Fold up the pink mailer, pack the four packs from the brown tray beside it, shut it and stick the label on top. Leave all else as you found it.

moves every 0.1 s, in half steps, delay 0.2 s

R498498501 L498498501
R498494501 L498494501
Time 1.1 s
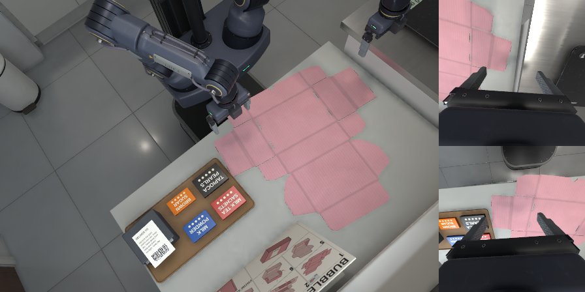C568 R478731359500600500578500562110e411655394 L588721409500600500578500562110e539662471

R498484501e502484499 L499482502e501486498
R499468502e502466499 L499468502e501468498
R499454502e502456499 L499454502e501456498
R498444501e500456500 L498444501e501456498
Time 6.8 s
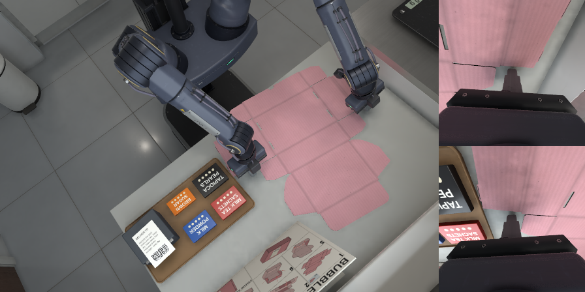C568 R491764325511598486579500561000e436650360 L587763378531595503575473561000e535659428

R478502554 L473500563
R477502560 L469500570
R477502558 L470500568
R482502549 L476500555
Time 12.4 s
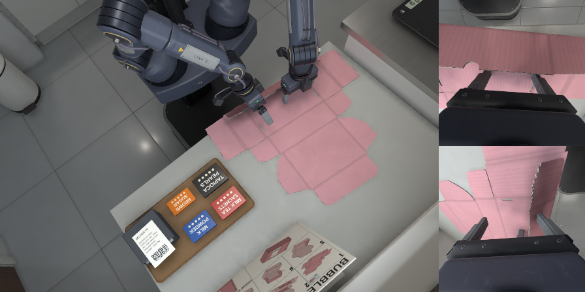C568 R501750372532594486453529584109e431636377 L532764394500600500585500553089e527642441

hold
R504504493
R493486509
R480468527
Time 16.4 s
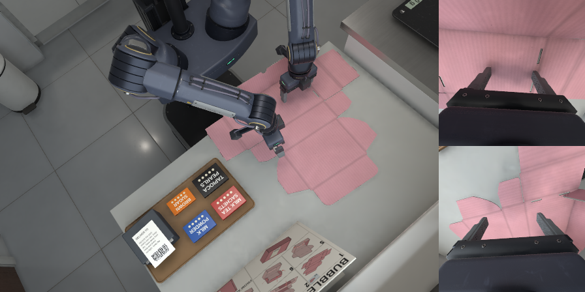C568 R510744344513599508463497593108e433653355 L531763396500600500585500552090e526641444

R546536420498516514500 L498520506
R540546426497514512500 L499520504
R525556455496510507500 L497520503
R511558484
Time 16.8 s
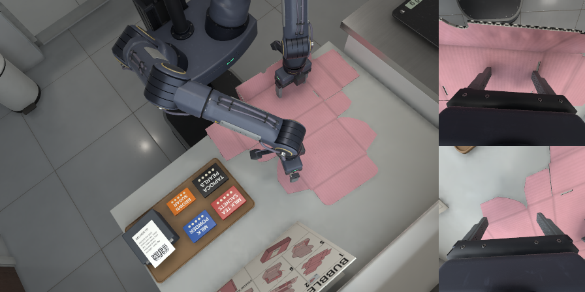C568 R519750327502600506475494597108e449669352 L528764400500600500586500552089e525640444

R501538498
R498514499
hold
hold
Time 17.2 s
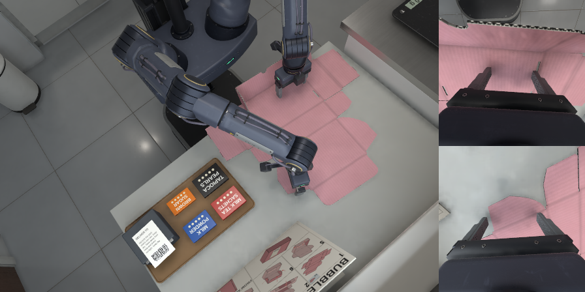C568 R523760321499600505480495598108e456680352 L528764400500600500586500552089e524640444

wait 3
R499498502
hold
hold
R503510503500498500500
R505520504500496500500
R505518512
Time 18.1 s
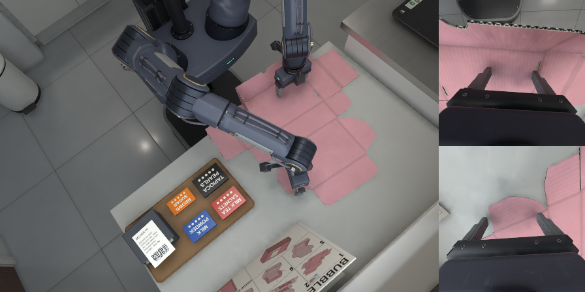C568 R523761321499600505480495598108e456680352 L528764400500600500586500552089e525640444

R502508515
R500502515
R501500513
R501492511501500498500
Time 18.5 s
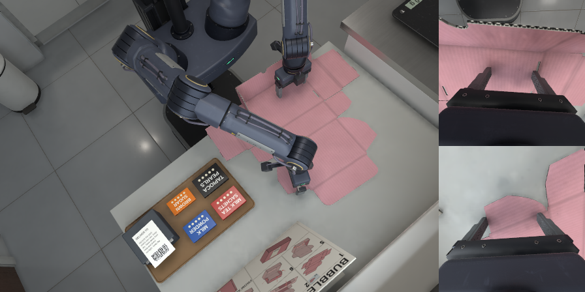C568 R523764322499600504478496598109e457681352 L528764400500600500586500552089e525640444

R499484510496498493500
R499470512487498486500
R496460513482498482500
R493448519481496478500
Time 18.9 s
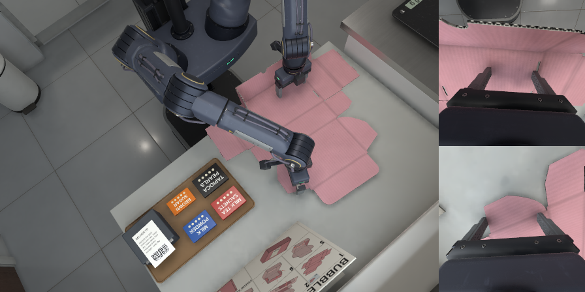C568 R523762322503600500478500598109e455678352 L528764400500600500586500552089e525640444

R486440525484494475500
R479436536495492476500
R473436542504488480500
R470446546512486487500
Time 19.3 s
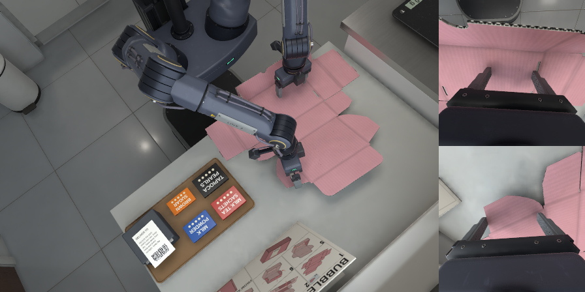C568 R522751324519597487478518596110e445662354 L528764400500600500586500551089e525640444

R473458542515484492500
R488478513513492499500
R505504489512500508500
R523536463515506519500
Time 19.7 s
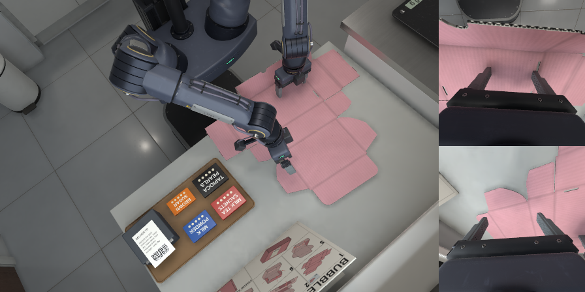C568 R516741332529596495470514595108e432653355 L528764401500600500586500551089e525640444

R532560447516510525500
R531586451514510531500
R523596465512508531500
R513574485504506522500
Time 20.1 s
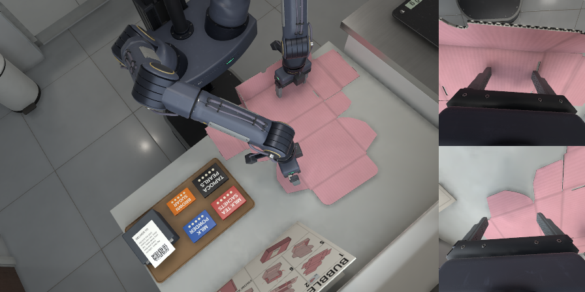C568 R521749324515599504474500597108e441664351 L528764401500600500586500551089e525640444

R506542502498504514500
R501514513
R499506516498500501500
R501498513497500497500
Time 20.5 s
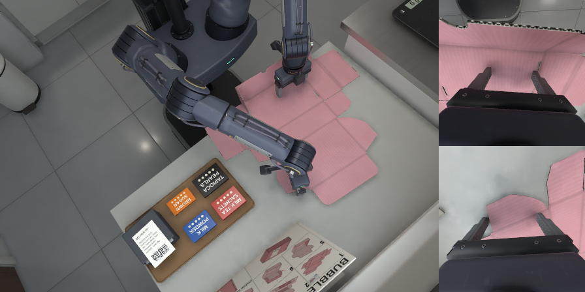C568 R524763322501600507478493597108e456682351 L528764401500600500586500551089e525640444

R501492513
R499470512500498492500
R496448515503496488500
R488426519507494483500e447446489
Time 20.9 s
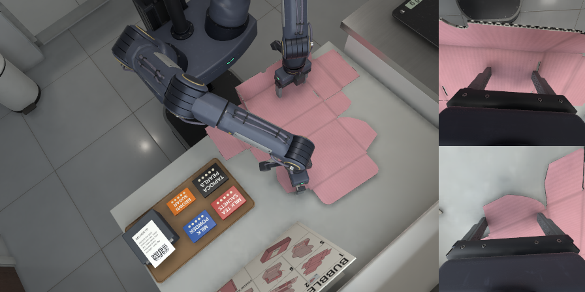C568 R523762323502600505478496598110e455679352 L528764401500600500586500551089e525640444

R482420528507492481500e435442487
R473420536508488479500
R468430545509486482500
R465444550509484484500 L499520502
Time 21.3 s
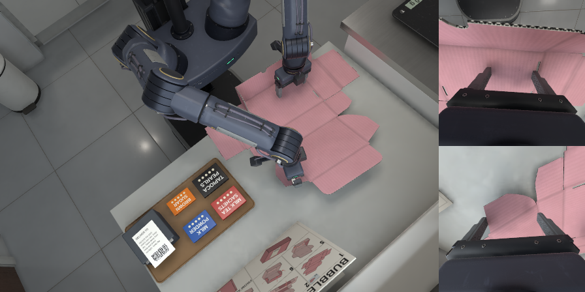C568 R521747325514599507474497596110e445669350 L528764401500600500586500551089e525640444

R464460554510484488500
R469480551509484492500
R477494545508486494486
R494504529513488491500
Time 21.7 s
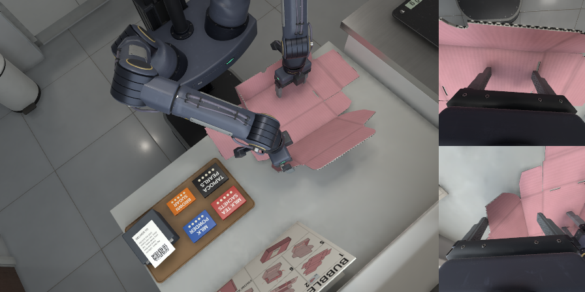C568 R514737333525596513464497593109e431658350 L528764401500600500586500551089e525640444

R508510517520490489464
R517512507522492488500
R519510506522492488460
R517510505520492487471
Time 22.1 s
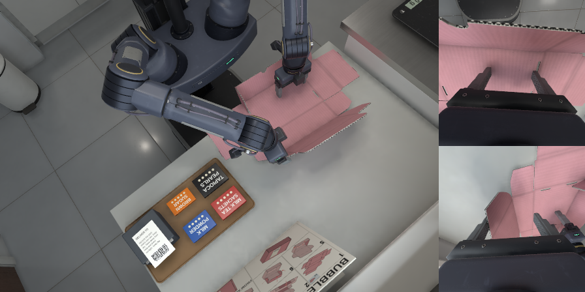C568 R513738338530593523457491590087e425658348 L528764401500600500586500551089e525640444

R517510505521492485463
R516510503521492485500
R516508503518492487500
R512504503512496493500
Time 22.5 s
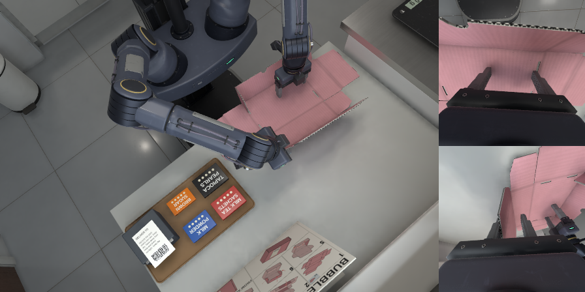C568 R517740338537585538451483586031e425667343 L528764401500600500586500551089e525640444

hold
hold
R499498502498500499480
hold
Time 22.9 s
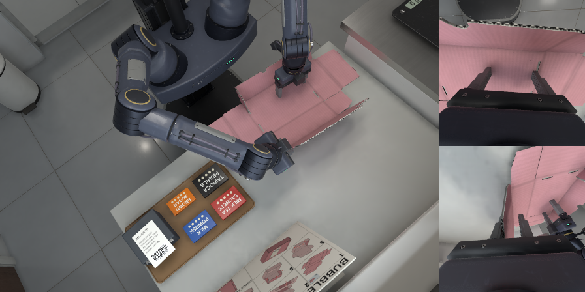C568 R519741338539580545448479583029e426673340 L528764401500600500586500551089e525640444

hold
R499500502
hold
hold
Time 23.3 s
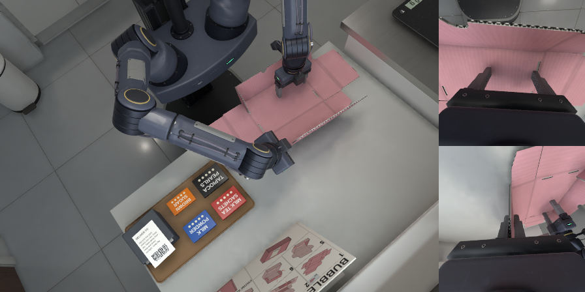C568 R519740338539580545448479583008e426673340 L528764401500600500586500551089e525640444

R499500502500500500491
hold
hold
hold
hold
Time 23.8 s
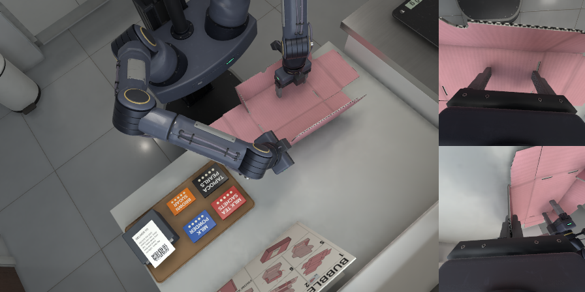C568 R519740338539580545448479583002e426673340 L528764401500600500586500551089e525640444

R494472513497500497500
R484444527493500494500
R471424550491498493500
R458430567493498494500
R449452583
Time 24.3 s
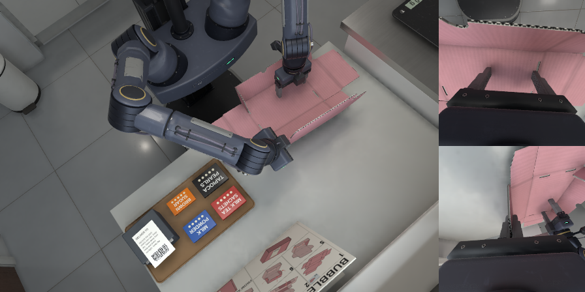C568 R518736340541581542448482584002e423668341 L528764401500600500586500551089e525640444

R442476592506498502500
R443508590514498508500
R451540577521498514500
R462568560527498516500
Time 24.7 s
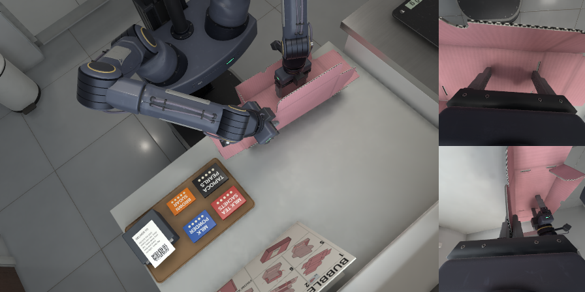C568 R509724354545582537448491585004e410653349 L528764401500600500586500551089e525640444

R474576538523498515500
R487554515
R491534508
hold
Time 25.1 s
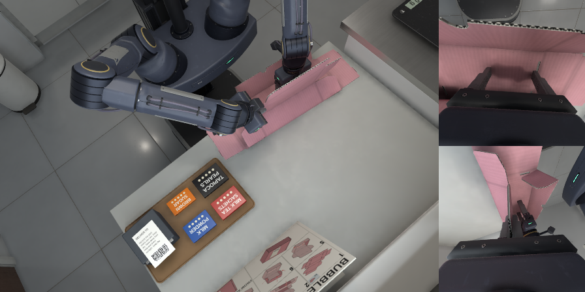C568 R502732366538579549448474582002e409655348 L528764401500600500586500551089e525640444

R496520501501500502500
R510494480505500506500
R522470459507500506500
R533466445507500506500
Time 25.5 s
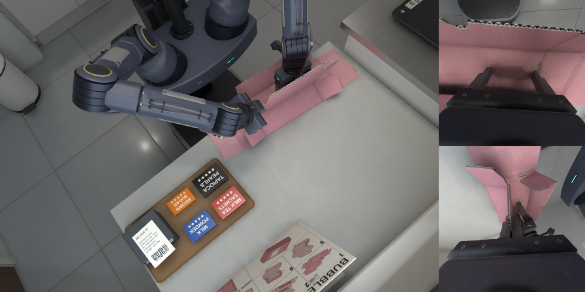C568 R501733367537578550449473581002e409656347 L528764401500600500586500551089e525640444

R533480445507500506500
R533492445508500509500
R533496445508502509540
R534506445515502513540
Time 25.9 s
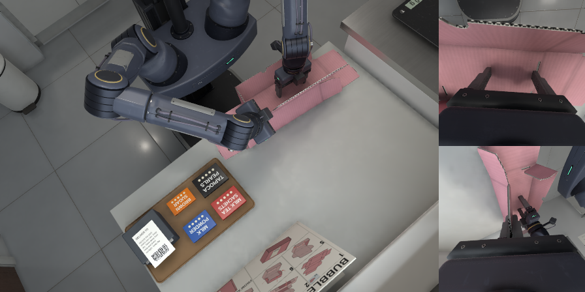C568 R507727358533576556449464578002e415660344 L528764401500600500586500551089e525640444

R534516447522500517540
R527518458524500517540
R513520468519500514540
R474532474516500511540
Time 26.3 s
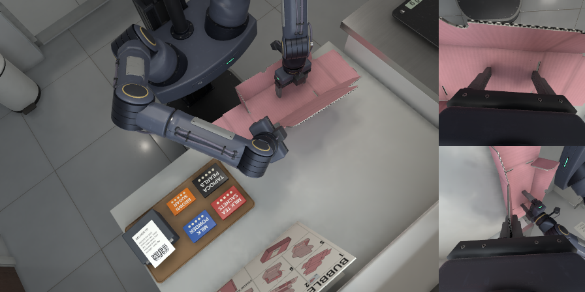C568 R513727347527570566454449572002e428672341 L528764401500600500586500551089e525640444

R437550473512500510540
R415562484504498501536e435514473
R420566498492494491500e421500477
R436560513480490484500
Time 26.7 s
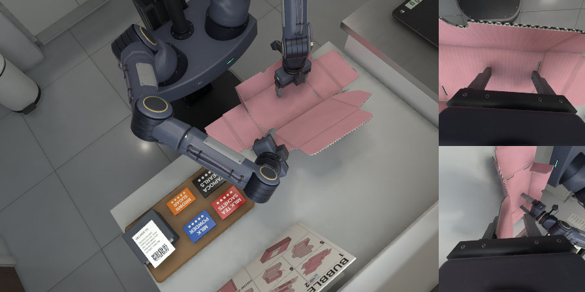C568 R509734341521563575458437565058e432682338 L528764401500600500586500551089e525640444

R456550523473488480500
R469542528471488477500
R475540530471488477500
R477538529469488477500
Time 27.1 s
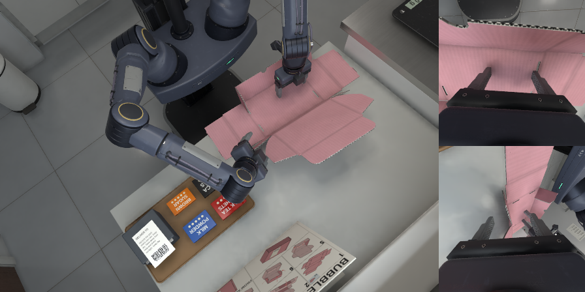C568 R496746342523569569449448569080e417679335 L528764401500600500586500551089e525640444

R476534533469488478500
R472518540469484485500
R469504549469480491500
R475496545470478496500
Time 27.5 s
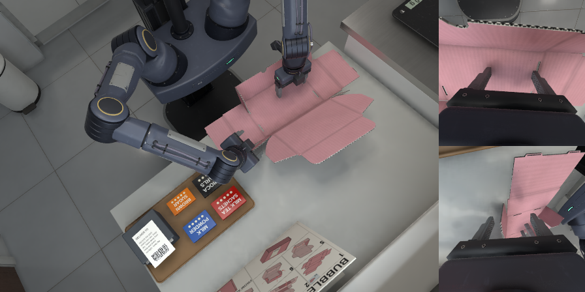C568 R491754348529578555437472572080e407673337 L528764401500600500586500551089e525640444

R483498545471476498500
R490502541473476500500
R493500538473476500500
R499496533473476499500
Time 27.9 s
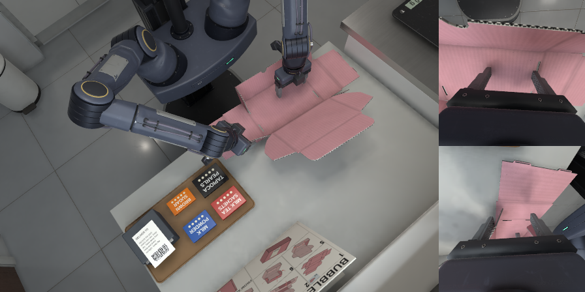C568 R485754356527587541426492567080e403662342 L528764401500600500586500551089e525640444

R504498530473476499500
R511500528473478499500
R513498527475478499500
R521500523479478500500
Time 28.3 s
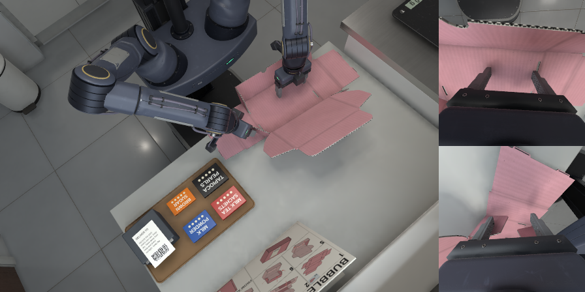C568 R485754363522593528416504554080e407655348 L528764401500600500586500551089e525640444

R524502517482478503500
R529504515484478504500
R530504513486476504500
R529506508486478504500
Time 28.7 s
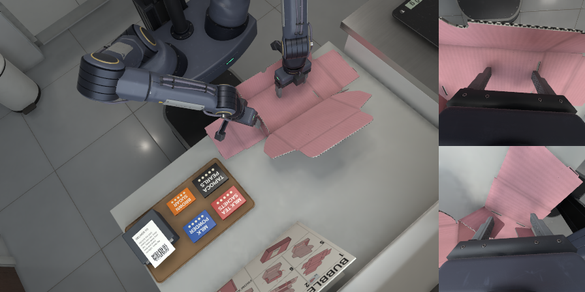C568 R489754367519597516409511539080e415651351 L528764401500600500586500551089e525640444

R529508500487480502500
R530510496487480502500
R531510494487480502500
R529512492486480504500
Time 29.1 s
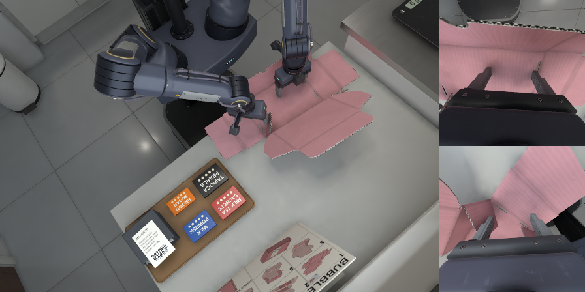C568 R495756368514599509404511524080e424652353 L528764401500600500586500551089e525640444

R529512487489482503500
R519508491493488502500
hold
hold
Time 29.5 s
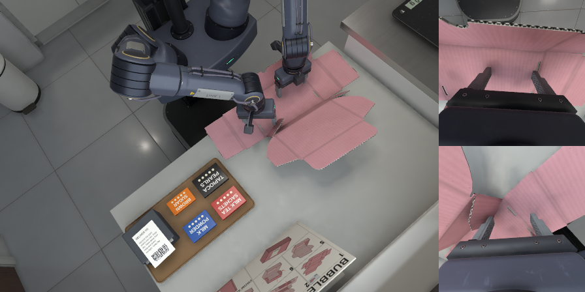C568 R501758366511599502401510509079e432655353 L528764401500600500586500551089e525640444

R496498501
R481488507507510498500
R463478512514520496500
R449478502511518497500
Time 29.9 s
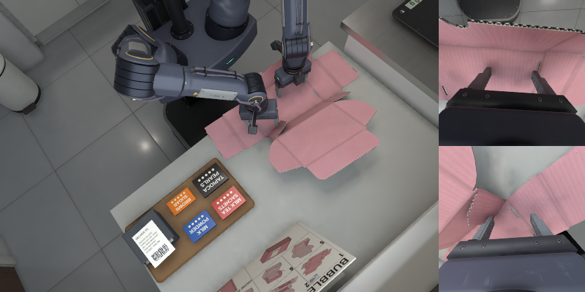C568 R501758366510599501401510507080e433655353 L528764401500600500586500551089e525640444

R444486486
R444490478
R446490476e447490497
R467494486
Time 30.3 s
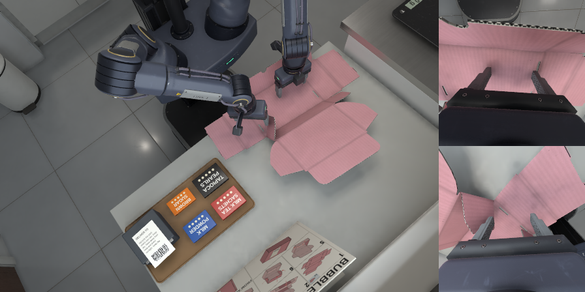C568 R493755366513599506402512517080e422651353 L528764401500600500586500551089e525640444

hold
hold
hold
hold
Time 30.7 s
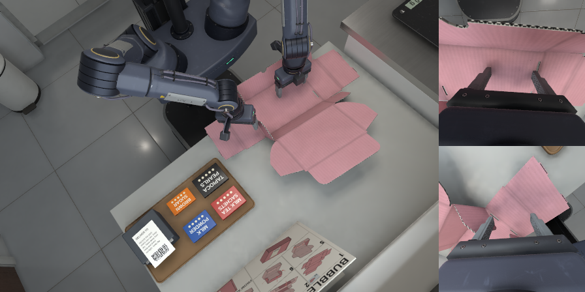C568 R485753362513599506402512517080e415650353 L528764401500600500586500551089e525640444

R496504501498486501520
R489510501497472503500
R487512502494464505500
R487512502494464505500
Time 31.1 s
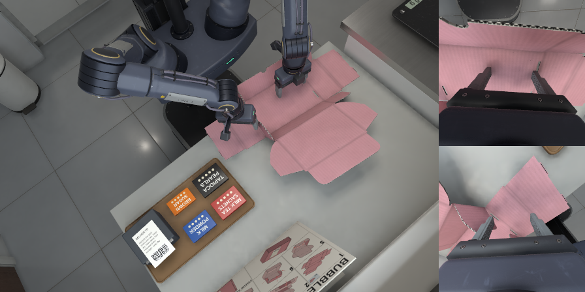C568 R485754362512599506402511514080e415650353 L528764401500600500586500551089e525640444

R487512502494464507500
R487514502494464507500
R487512502494464505500
R487512502494466505500
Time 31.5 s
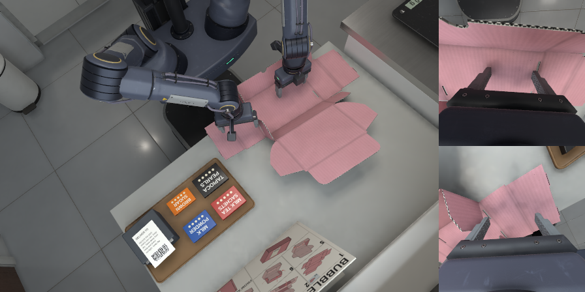C568 R482756363507600505401508488100e416652351 L528764401500600500586500551089e525640444

R487512502496464505500
R489512501496466505500
R489510501496470505500
R491510502495476503500 L499514502500498500491
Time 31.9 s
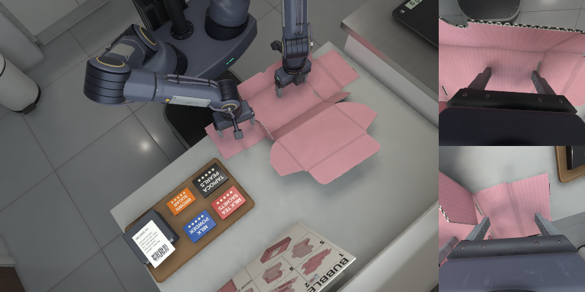C568 R480759363503600502407503463100e417654350 L528764401500600500586500551089e525640444

R495514503498486501500 L501478502
R498522501 L509438505499496502500
R498524501 L538420507497488503500
R497524503 L566434511498482506500
